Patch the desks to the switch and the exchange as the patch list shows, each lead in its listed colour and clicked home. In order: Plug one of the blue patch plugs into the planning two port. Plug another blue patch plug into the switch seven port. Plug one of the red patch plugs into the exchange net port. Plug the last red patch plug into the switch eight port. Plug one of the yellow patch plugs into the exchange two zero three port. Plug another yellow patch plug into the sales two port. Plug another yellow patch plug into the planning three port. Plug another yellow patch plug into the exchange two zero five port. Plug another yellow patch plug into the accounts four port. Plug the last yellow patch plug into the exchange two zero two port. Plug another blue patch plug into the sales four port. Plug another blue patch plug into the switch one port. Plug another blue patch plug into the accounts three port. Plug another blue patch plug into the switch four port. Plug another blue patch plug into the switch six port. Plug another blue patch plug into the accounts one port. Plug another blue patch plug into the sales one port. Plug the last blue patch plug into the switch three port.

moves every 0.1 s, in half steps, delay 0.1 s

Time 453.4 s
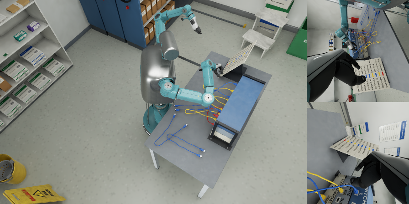C558 R611867536546583467559499581015t515526624i515568625m506543574e570843462 L577833633564576504495500600015t515474624i515432625m506456574e489828678

hold
B497499500
B488497499
B475493499
B462489499
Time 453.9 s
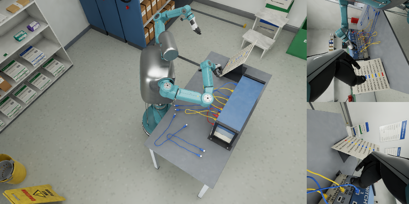C558 R606867535545583467559500581015t515526624i515568625m506543574e564843460 L572834632564577503495500600015t515474624i515432625m506456574e484828676

B452486498
R497498499 B446484497
B443483498
B443483498
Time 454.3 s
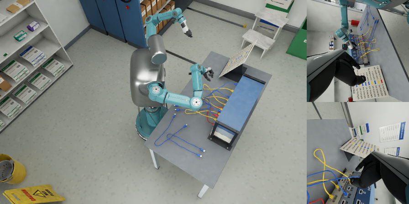C558 R583867526545583467560499580015t515526624i515568625m506543574e541843452 L549833623564577503495500600015t515474624i515432625m506456574e462828668

B446484498
B452486498
B461489498
B472492499
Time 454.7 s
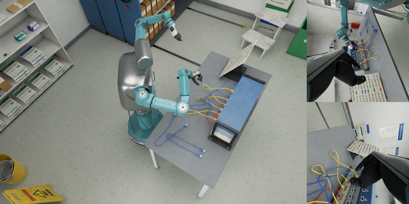C558 R561867518545583467560499580015t515526624i515568625m506543574e519843444 L528833615565576503496500600015t515474624i515432625m506456574e442828661

B485496500
hold
hold
hold
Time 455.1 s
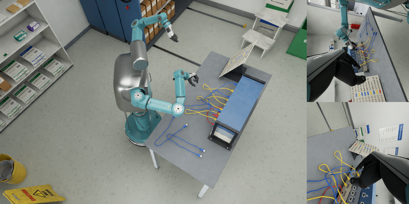C558 R558867517545583467560499580015t515526624i515568625m506543574e515843443 L525833614564576503496500600015t515474624i515432625m506456574e438828660

hold
hold
hold
hold
